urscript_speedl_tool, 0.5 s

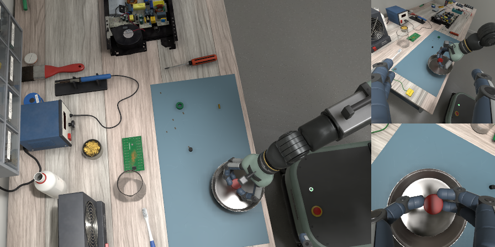R 110 1058 227, -49 85 -19, -59 -16 80, 21, tips 0 -21 130, 12 14 130, -12 19 131. L 168 844 25, -41 52 75, 83 -13 55, 126, tips 0 75 145, 12 -74 147, -12 -74 147. Camera 1121, -2 93 37, 100 2 0

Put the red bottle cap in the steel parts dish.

speedl(in_tool([-0.032, -0.010, 0.056, 0.00, 0.00, 0.00]), a=5) # right
rq_move(245) # right
set_thumb([0.000, 0.000, 0.000]) # right
set_index([0.000, -0.002, 0.000]) # right
set_middle([0.000, -0.001, -0.001]) # right
speedl(in_tool([0.000, 0.000, 0.000, 0.00, 0.00, 0.00]), a=5) # left
rq_move(0) # left
set_thumb([0.000, 0.000, 0.000]) # left
set_index([0.000, 0.000, 0.000]) # left
set_middle([0.000, 0.000, 0.000]) # left
